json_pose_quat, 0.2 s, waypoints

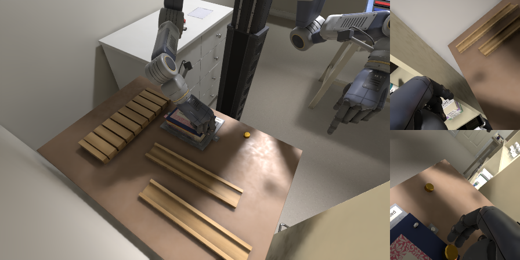R 420 152 70, 0 4 -100, -23 97 4, 26, tips 15 26 125, 23 68 125, 6 67 125, -10 41 65, -21 39 59. L 230 470 190, 0 0 -100, -99 -11 0, 63, tips 15 7 124, 15 -99 126, 6 -44 74, -10 -40 66, -21 -39 59. Base. Camera 742 383 571, -48 -38 -79, -63 77 1
{"right": {"position": [0.420, 0.152, 0.070], "rotation": [0.000, -0.114, 0.993, 0.021], "gripper": 0.026, "thumb": [0.015, 0.026, 0.125], "index": [0.023, 0.068, 0.125], "middle": [0.006, 0.067, 0.125], "ring": [-0.010, 0.041, 0.065], "little": [-0.021, 0.039, 0.059]}, "left": {"position": [0.230, 0.470, 0.190], "rotation": [0.002, 0.744, -0.669, 0.001], "gripper": 0.063, "thumb": [0.015, 0.007, 0.124], "index": [0.015, -0.099, 0.126], "middle": [0.006, -0.044, 0.074], "ring": [-0.010, -0.040, 0.066], "little": [-0.021, -0.039, 0.059]}, "base": [0.000, 0.000, 0.000]}

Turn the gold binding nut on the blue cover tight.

{"right": {"position": [0.421, 0.152, 0.070], "rotation": [-0.005, -0.306, 0.952, 0.020], "gripper": 0.017, "thumb": [0.015, 0.032, 0.124], "index": [0.023, 0.064, 0.126], "middle": [0.006, 0.063, 0.126], "ring": [-0.010, 0.040, 0.066]}, "left": {"rotation": [0.002, 0.743, -0.669, 0.002], "thumb": [0.015, 0.006, 0.124], "index": [0.015, -0.100, 0.126], "ring": [-0.010, -0.040, 0.065], "little": [-0.022, -0.039, 0.059]}}
